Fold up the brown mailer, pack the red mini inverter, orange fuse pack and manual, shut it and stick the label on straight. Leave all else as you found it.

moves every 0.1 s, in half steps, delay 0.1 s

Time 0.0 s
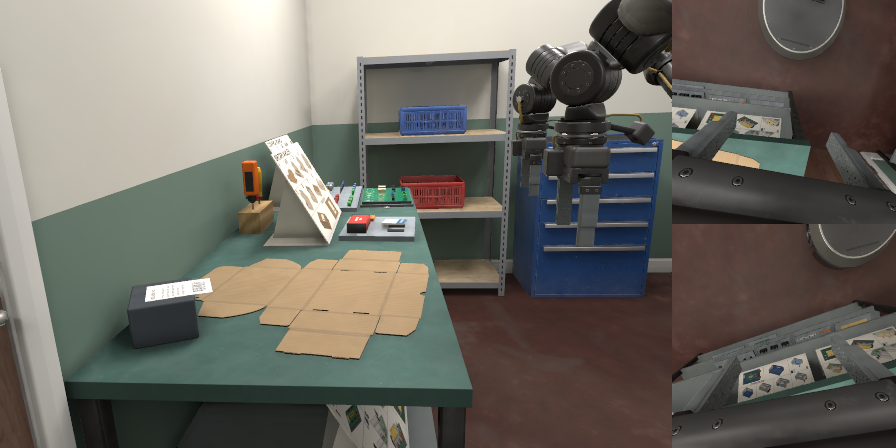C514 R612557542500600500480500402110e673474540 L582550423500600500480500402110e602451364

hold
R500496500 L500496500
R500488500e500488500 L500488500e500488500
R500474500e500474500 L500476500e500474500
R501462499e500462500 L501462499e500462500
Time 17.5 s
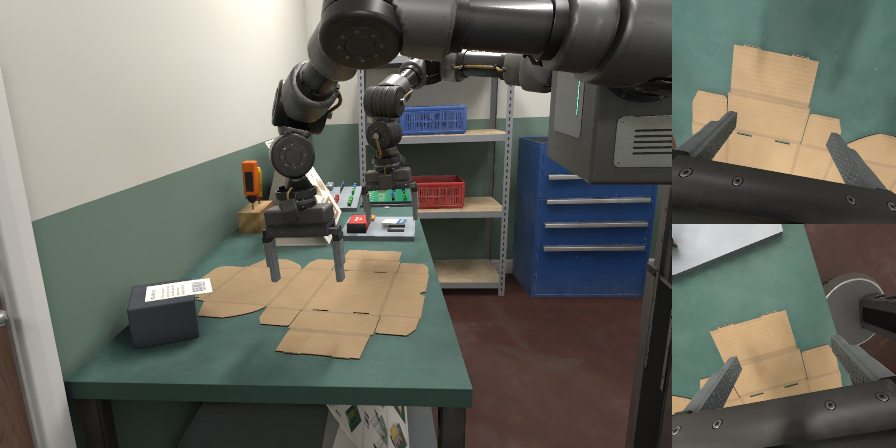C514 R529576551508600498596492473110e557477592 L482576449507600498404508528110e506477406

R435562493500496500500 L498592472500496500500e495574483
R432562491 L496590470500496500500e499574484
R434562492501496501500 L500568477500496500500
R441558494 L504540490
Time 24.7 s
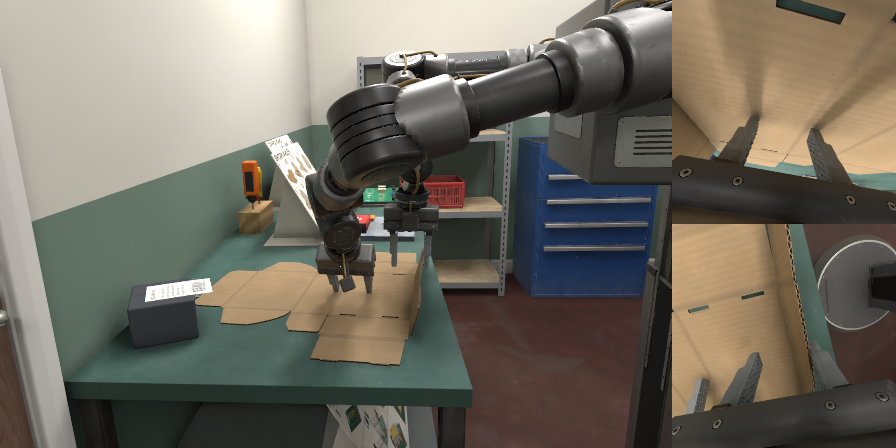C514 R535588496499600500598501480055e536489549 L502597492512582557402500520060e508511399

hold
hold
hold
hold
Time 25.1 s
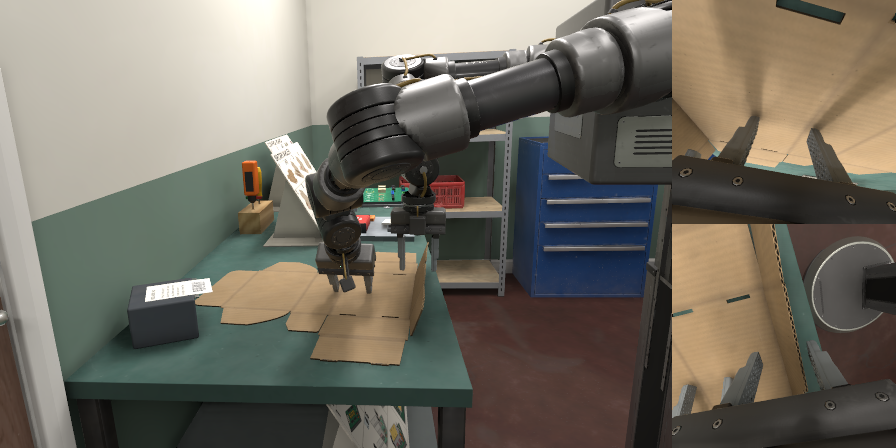C514 R537588495500600500598500480055e536489549 L502597492512582557402500520060e508511399

hold
hold
R496502501
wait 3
R496506501500500500460
R493512501500500500460
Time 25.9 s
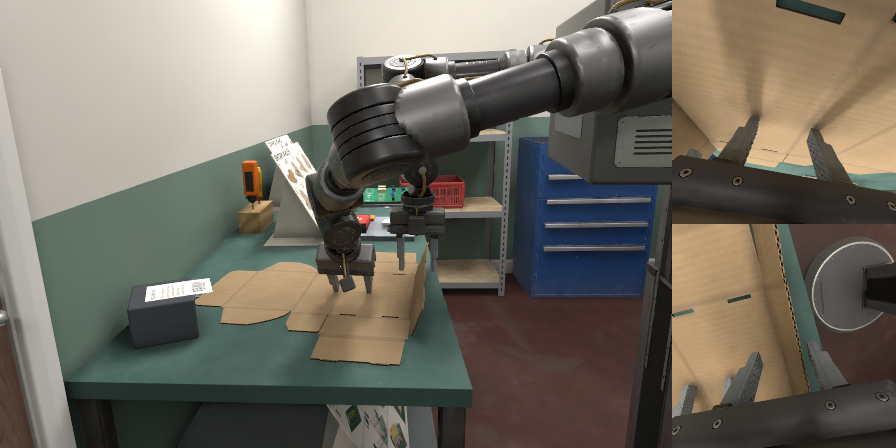C514 R537589496500600500598500480055e536489549 L502597492512582557402500520060e508511399

R491514503500498500462
R490512504
hold
R496506501
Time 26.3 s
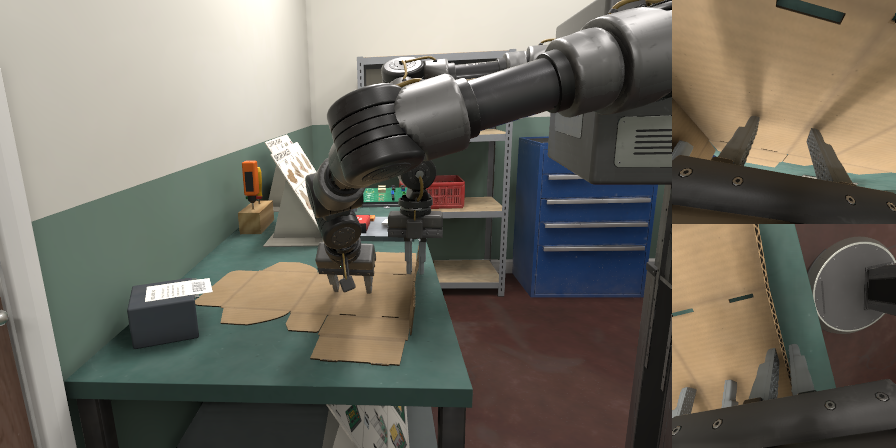C514 R535591496500600500598500481012e536491549 L502597492512582557402500520060e508511399

hold
R500502500500500500488
hold
hold
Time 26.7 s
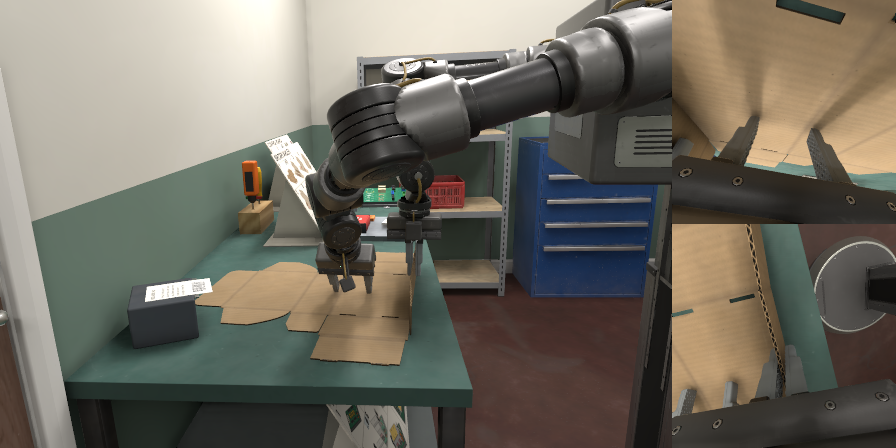C514 R535591496499600500598501480003e536491549 L502597492512582557402500520060e508511399

hold
L496492496500502503460
L489458489501504507460
L478434477505510514460
L468438464511516523460
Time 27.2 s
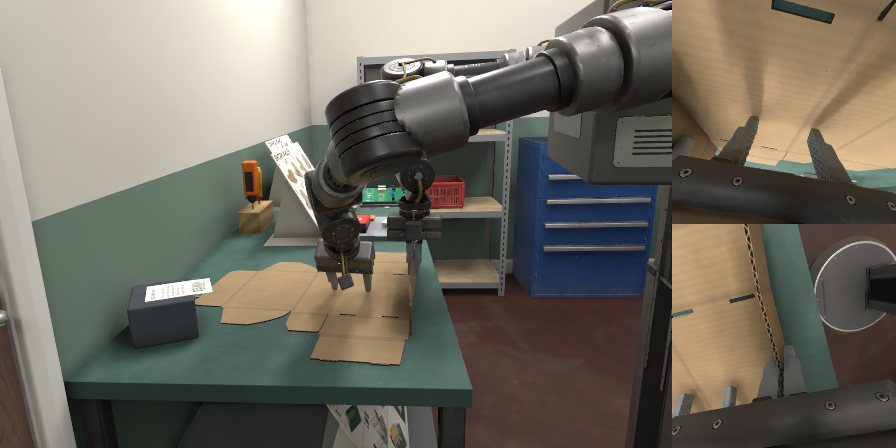C514 R535591496500600500598500481003e536491549 L499589489509581558403494524042e508506395

R500500500 L461450457514518528460e505464436
L454454453515520530472e508468436
L454456453515520530500e512472435
L458458454515520530500
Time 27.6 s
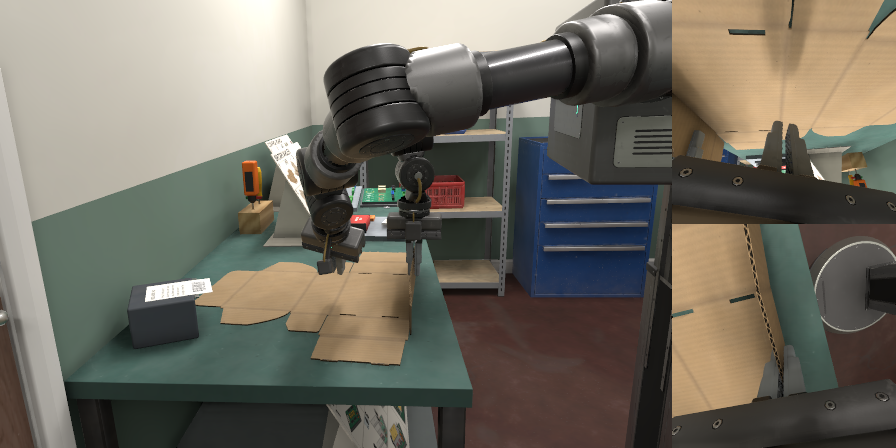C514 R535591496500600500598500481003e536491549 L491580481502577564410474534000e509499381

L457454456515520530500
L458456454515520530500
L457460456515520530500
L458464457515520530500
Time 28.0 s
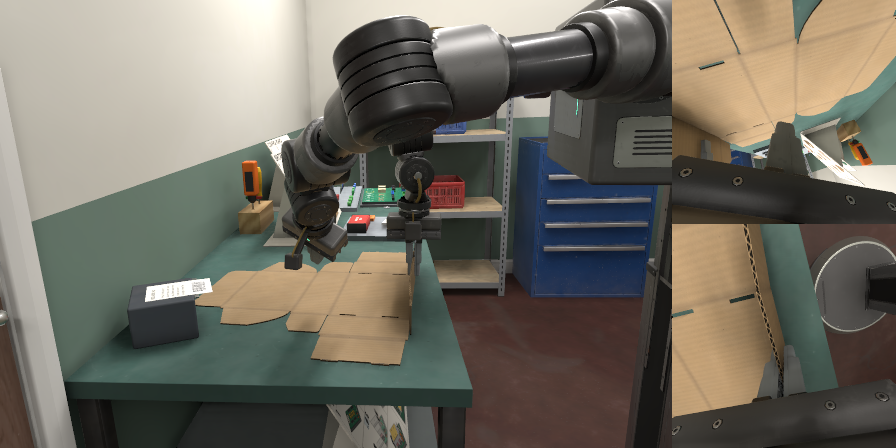C514 R535591496500600500598500481003e536491549 L482571471496569573423451542000e513496369

L459472461515518530500
L461478463515518530500
L464486468515520530500
L464492471515520530500
